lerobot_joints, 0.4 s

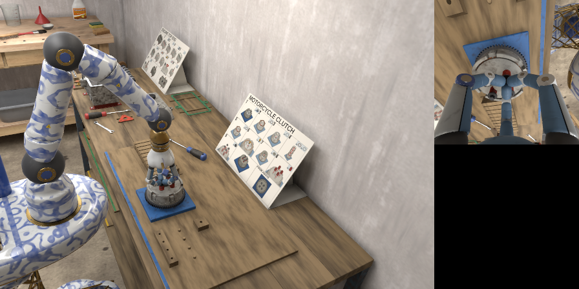R joints 5 12 -8 128 2 39 -146, 393 -76 118, 1 -1 -100, -66 75 -1, 5, tips 0 -11 132, 8 5 132, -9 5 133. Torso joints 534. Base. Camera -36 -923 919, 51 66 -56, 82 -57 7
{"j1.pos": 5.3, "j2.pos": 12.1, "j3.pos": -8.0, "j4.pos": 128.5, "j5.pos": 2.2, "j6.pos": 39.2, "j7.pos": -146.3, "grip.pos": 3, "thumb_x.pos": 0.0, "thumb_y.pos": -10.9, "thumb_z.pos": 132.2, "index_x.pos": 8.3, "index_y.pos": 4.6, "index_z.pos": 132.4, "middle_x.pos": -9.1, "middle_y.pos": 4.9, "middle_z.pos": 132.6, "t1.pos": 533.8, "forward.pos": 0.0, "left.pos": 0.0, "turn_left.pos": 0.0}

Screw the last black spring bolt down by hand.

{"j1.pos": -3.9, "j2.pos": 12.9, "j3.pos": -17.8, "j4.pos": 128.3, "j5.pos": 5.4, "j6.pos": 39.4, "j7.pos": -99.6, "grip.pos": 0, "thumb_x.pos": 0.0, "thumb_y.pos": -5.9, "thumb_z.pos": 129.2, "index_x.pos": 1.4, "index_y.pos": 0.7, "index_z.pos": 127.4, "middle_x.pos": -1.1, "middle_y.pos": 1.1, "middle_z.pos": 127.6, "t1.pos": 533.8, "forward.pos": -0.1, "left.pos": 0.0, "turn_left.pos": 0.0}
